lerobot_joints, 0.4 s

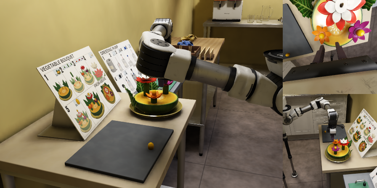R joints -29 105 82 103 74 94 100, 684 -202 147, 0 -1 -100, 8 -100 1, 36. Torso joints 572. Base. Camera 255 797 494, 44 -83 -34, -89 -46 -2
{"j1.pos": -29.1, "j2.pos": 105.0, "j3.pos": 81.5, "j4.pos": 102.6, "j5.pos": 73.6, "j6.pos": 94.0, "j7.pos": 100.0, "grip.pos": 33, "t1.pos": 572.2, "forward.pos": 0.0, "left.pos": 0.0, "turn_left.pos": 0.0}

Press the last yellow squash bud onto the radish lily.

{"j1.pos": -45.3, "j2.pos": 102.0, "j3.pos": 80.0, "j4.pos": 115.3, "j5.pos": 74.6, "j6.pos": 93.2, "j7.pos": 103.7, "grip.pos": 33, "t1.pos": 572.2, "forward.pos": 0.0, "left.pos": 0.0, "turn_left.pos": 0.0}
